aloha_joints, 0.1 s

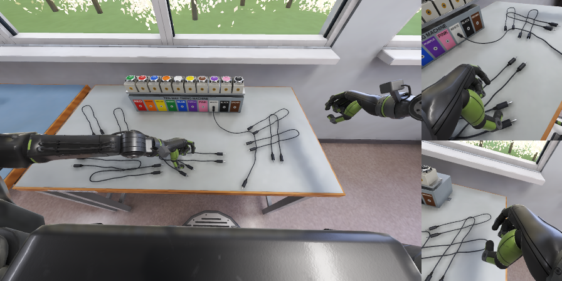R joints 98 93 -98 107 92 -42 30, 468 -409 191, 14 40 -90, 98 -17 8, 13, tips 18 27 106, 17 66 108, 6 44 74, -10 40 66, -22 39 59. L joints 79 61 -110 128 46 -31 67, 351 98 43, -22 -36 -91, -88 47 2, 40, tips 15 -9 116, 15 -84 117, 6 -43 74, -10 -40 67, -21 -39 60. Torso joints 451. Base. Head 1 56. Camera 93 0 559, 56 1 -83, 2 -100 0
[1.382, 1.059, -1.925, 2.242, 0.807, -0.538, 1.176, 0.41, 0.015, -0.009, 0.116, 0.015, -0.084, 0.117, 0.006, -0.043, 0.074, -0.010, -0.040, 0.067, -0.021, -0.039, 0.060, 1.707, 1.615, -1.718, 1.870, 1.614, -0.730, 0.531, 0.13, 0.018, 0.027, 0.106, 0.017, 0.066, 0.108, 0.006, 0.044, 0.074, -0.010, 0.040, 0.066, -0.022, 0.039, 0.059, 0.451, 0.000, 0.000, 0.000, 0.021, 0.970]

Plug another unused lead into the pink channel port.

[1.365, 1.044, -1.921, 2.229, 0.791, -0.535, 1.183, 0.41, 0.015, -0.009, 0.116, 0.015, -0.084, 0.117, 0.006, -0.043, 0.075, -0.010, -0.040, 0.066, -0.021, -0.039, 0.059, 1.707, 1.615, -1.718, 1.870, 1.614, -0.730, 0.531, 0.13, 0.018, 0.027, 0.106, 0.017, 0.067, 0.107, 0.006, 0.044, 0.075, -0.010, 0.040, 0.066, -0.021, 0.039, 0.058, 0.451, 0.000, 0.000, 0.000, 0.021, 0.969]
